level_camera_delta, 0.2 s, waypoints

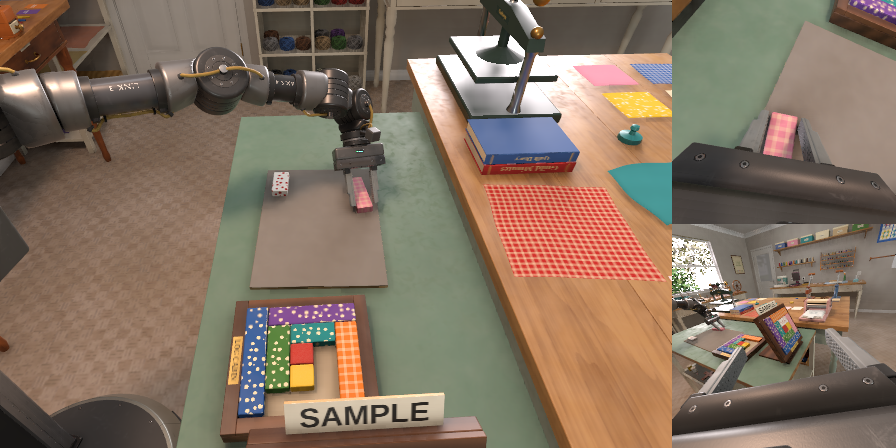R -303 388 -110, 86 7 51, 51 -12 -85, 110. L 64 645 761, 13 76 -64, -98 0 -20, 42. Base. Camera 681, 0 69 73, 100 0 0

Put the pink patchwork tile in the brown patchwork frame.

R500500500 L500500500500500500460 B500500500
